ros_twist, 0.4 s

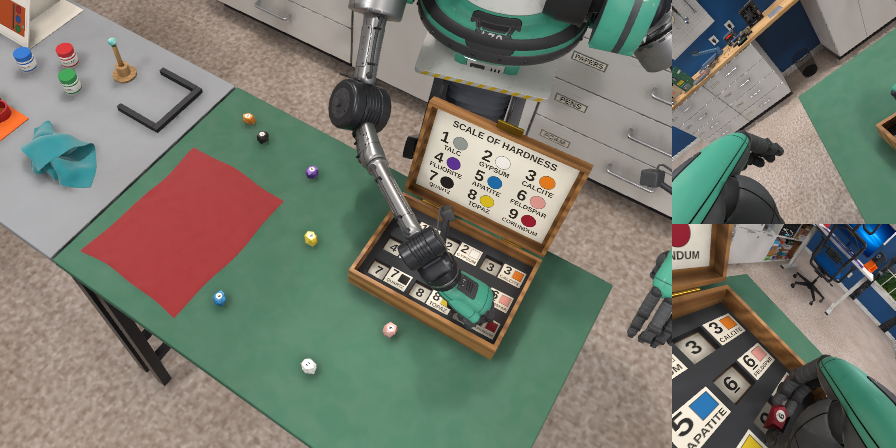R 512 94 38, 1 0 -100, 4 100 0, 21, tips 15 27 124, 24 64 125, 6 61 125, -10 43 56, -22 42 51. L 502 347 233, 1 0 -100, -98 18 -1, 96, tips 15 12 123, 21 -106 124, 4 -106 125, -13 -107 122, -28 -104 102. Base. Camera 1065 26 1122, -51 -18 -84, -33 95 0

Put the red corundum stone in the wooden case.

right_twist: {linear: {x: 0.000, y: 0.000, z: 0.000}, angular: {x: 0.00, y: 0.00, z: 0.00}}
right_gripper: {position: 0.045}
right_thumb: {thumb_x: 0.000, thumb_y: -0.034, thumb_z: -0.001}
right_index: {index_x: 0.000, index_y: 0.036, index_z: 0.000}
right_middle: {middle_x: 0.000, middle_y: 0.040, middle_z: 0.001}
right_ring: {ring_x: 0.000, ring_y: -0.008, ring_z: 0.008}
right_little: {little_x: 0.002, little_y: -0.005, little_z: 0.007}
left_twist: {linear: {x: 0.000, y: 0.000, z: 0.000}, angular: {x: 0.00, y: 0.00, z: 0.00}}
left_gripper: {position: 0.096}
left_thumb: {thumb_x: 0.000, thumb_y: 0.000, thumb_z: 0.000}
left_index: {index_x: 0.000, index_y: 0.000, index_z: 0.000}
left_middle: {middle_x: 0.000, middle_y: 0.000, middle_z: 0.000}
left_ring: {ring_x: 0.000, ring_y: 0.000, ring_z: 0.000}
left_little: {little_x: 0.000, little_y: 0.000, little_z: 0.000}
cmd_vel: {linear: {x: 0.000, y: 0.000}, angular: {z: 0.000}}
